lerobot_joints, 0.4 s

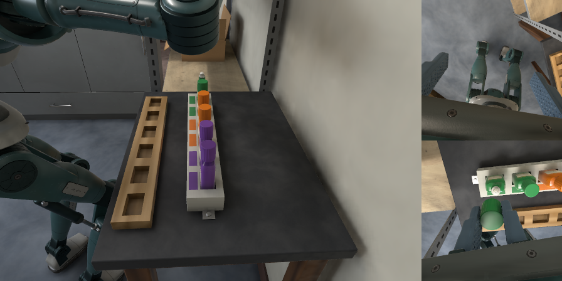R joints 73 75 -53 111 -88 110 -100, 389 -380 225, 1 0 -100, -71 -71 0, 26. L joints 151 25 -120 86 -37 97 -130, 398 124 439, 0 0 -100, 0 -100 0, 110. Torso joints 369. Base. Camera -197 -791 420, 67 44 -60, 56 -83 3
{"right_j1.pos": 72.5, "right_j2.pos": 74.8, "right_j3.pos": -52.9, "right_j4.pos": 110.7, "right_j5.pos": -87.6, "right_j6.pos": 110.2, "right_j7.pos": -100.3, "right_grip.pos": 24, "left_j1.pos": 151.1, "left_j2.pos": 24.5, "left_j3.pos": -119.9, "left_j4.pos": 86.0, "left_j5.pos": -37.2, "left_j6.pos": 97.4, "left_j7.pos": -130.1, "left_grip.pos": 100, "t1.pos": 369.1, "forward.pos": 0.0, "left.pos": 0.0, "turn_left.pos": 0.0}

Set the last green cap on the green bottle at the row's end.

{"right_j1.pos": 69.2, "right_j2.pos": 78.8, "right_j3.pos": -59.5, "right_j4.pos": 114.6, "right_j5.pos": -89.3, "right_j6.pos": 100.8, "right_j7.pos": -141.5, "right_grip.pos": 17, "left_j1.pos": 151.2, "left_j2.pos": 24.5, "left_j3.pos": -119.9, "left_j4.pos": 85.8, "left_j5.pos": -37.1, "left_j6.pos": 97.6, "left_j7.pos": -130.1, "left_grip.pos": 100, "t1.pos": 367.8, "forward.pos": 0.0, "left.pos": 0.0, "turn_left.pos": 0.0}
